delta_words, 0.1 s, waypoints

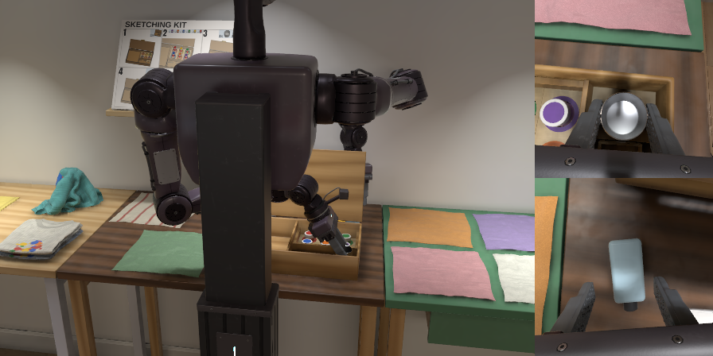R 264 729 1661, 1 98 -17, -100 0 -5, 62. L 202 754 1378, 54 84 -10, -18 0 -98, 45. Base. Camera 814, 0 36 93, 100 1 0

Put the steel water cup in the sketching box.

R right 0 tipaway 0 L down 10 tipaway 0 close 3 B500500500
